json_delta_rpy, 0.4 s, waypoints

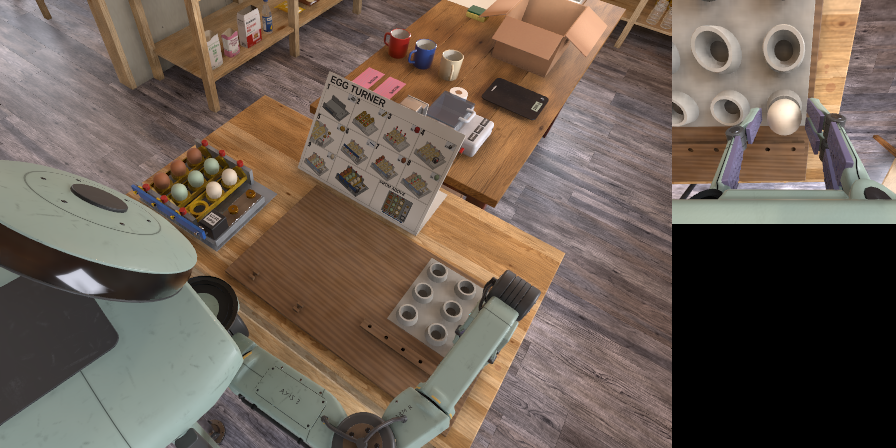R 644 -355 58, 0 0 -100, 16 -99 0, 57. Base. Camera 144 -388 985, 44 41 -80, 73 -68 4

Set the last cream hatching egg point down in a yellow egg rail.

{"arm": {"position": {"x": -0.1, "y": 0.1, "z": -3.9}, "rotation": {"roll": 0.0, "pitch": -0.1, "yaw": -0.1}, "grip": 0.32}, "base": {"forward": -0.1, "left": -0.1, "turn_left": 0.0}}
